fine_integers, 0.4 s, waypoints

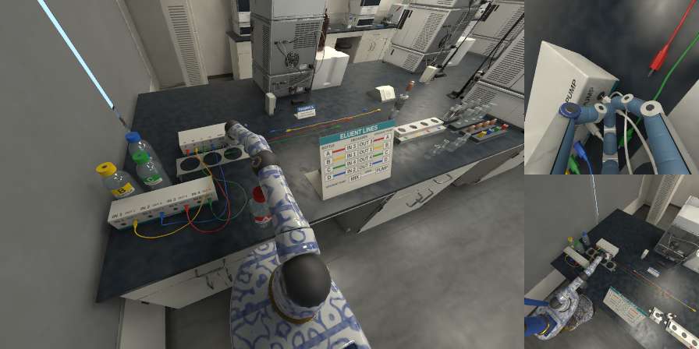R 867 -8 50, 61 -6 -79, -79 6 -61, 0, tips 0 -3 137, 11 1 143, -10 2 143. Base. Camera 13 124 717, 62 -23 -75, -35 -94 0
86736,-805,4980,-17837,19268,-6699,0,0,-297,13743,1061,98,14299,-1003,244,14278,0,0,0

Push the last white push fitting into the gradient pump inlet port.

87346,-849,4945,-17645,19070,-6960,1827,0,738,13052,-1888,-1096,11831,1850,-1097,11771,4,17,0
